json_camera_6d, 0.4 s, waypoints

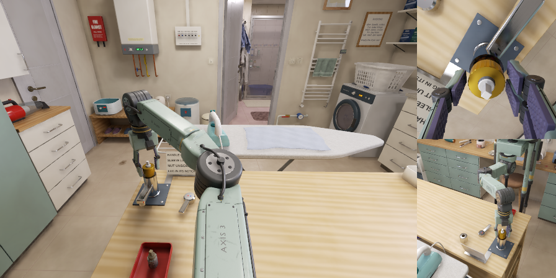R -223 104 709, -1 89 45, -85 24 -48, 52. Camera 546, 0 -89 -45
{"arm": {"position": [-0.223, 0.104, 0.709], "rotation": [0.532, 0.386, -0.754, -0.847, 0.236, -0.477], "gripper": 0.052}}

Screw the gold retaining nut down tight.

{"arm": {"position": [-0.223, 0.103, 0.709], "rotation": [0.421, 0.413, -0.808, -0.907, 0.186, -0.378], "gripper": 0.012}}
